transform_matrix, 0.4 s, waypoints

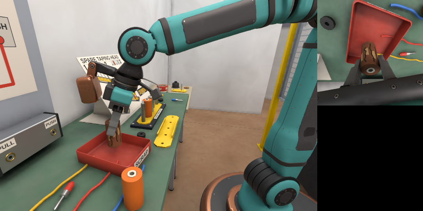R 587 187 91, 33 12 -94, -34 94 0, 39. Camera 377 552 303, 19 -92 -35, -98 -21 0
matrix: -0.883 -0.338 0.326 0.587 -0.316 0.941 0.120 0.187 -0.347 0.003 -0.938 0.091; gripper: 0.039

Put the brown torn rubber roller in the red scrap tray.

matrix: -0.883 -0.338 0.326 0.587 -0.316 0.941 0.120 0.187 -0.348 0.003 -0.938 0.062; gripper: 0.029
